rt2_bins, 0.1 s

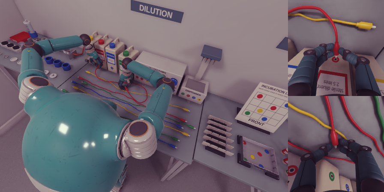R 483 75 17, 6 12 -99, -75 66 4, 17, tips 0 -18 145, 12 17 146, -12 16 146. L 545 353 60, 16 -12 -98, 0 99 -13, 8, tips 0 14 144, 12 -12 146, -12 -11 146. Base. Camera -150 -293 784, 61 20 -76, 41 -91 8

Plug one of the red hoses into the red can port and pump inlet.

0 128 128 128 128 128 128 202 128 128 128 128 128 128 128 128 128 128 128 128 128 128 128 255 128 128 128 128 128 128 128 128 128 128 128 128
